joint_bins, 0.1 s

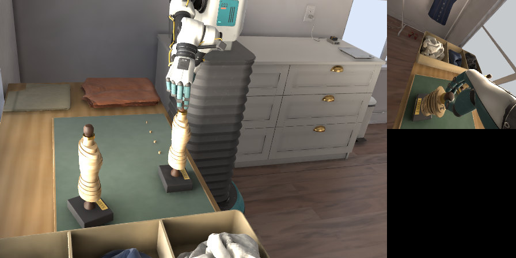R joints 45 9 91 -6 -101 19, 591 -332 306, 0 2 -100, 90 -44 -1, 17, tips 13 27 124, 24 58 126, 7 61 126, -10 41 57, -22 41 52. Torso joints 382. Base. Camera 1643 -699 822, -82 32 -47, 30 95 11

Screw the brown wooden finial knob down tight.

132 122 118 107 126 151 6 128 128 128 128 128 128 128 128 128 128 128 128 128 128 128 128 128 128 128
